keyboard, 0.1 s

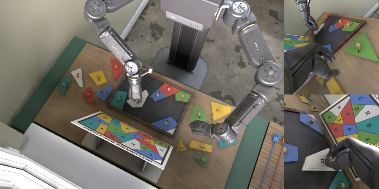R -36 1199 475, 0 100 1, 5 1 -100, 8, tips 13 29 104, 20 49 105, 6 49 106, -8 31 52, -18 33 46. L 252 1204 314, 0 100 1, 86 1 -52, 27, tips 12 -20 105, 20 -59 106, 5 -59 105, -8 -34 55, -18 -33 49. Base. Camera 1280, -1 92 38, 100 1 0

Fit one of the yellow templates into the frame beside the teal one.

R> d16 f5 s13 q4 x8 L> d4 f5 s14 q4
